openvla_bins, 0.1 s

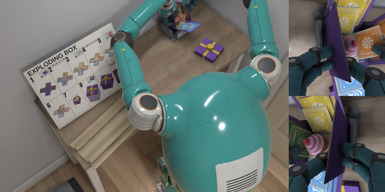R 206 -434 1585, -32 64 70, 71 -33 63, 3, tips 0 -8 145, 12 13 146, -12 12 144. L 136 -379 1550, 23 24 94, 75 -67 -1, 0, tips 0 5 144, 12 -13 145, -12 -11 145. Base. Camera 2021, 0 -52 -85

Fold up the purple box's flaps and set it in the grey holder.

128 128 128 128 128 128 0 128 128 128 128 128 128 128 128 128 128 128 128 128 128 128 0 128 128 128 128 128 129 128 128 129 128 128 128
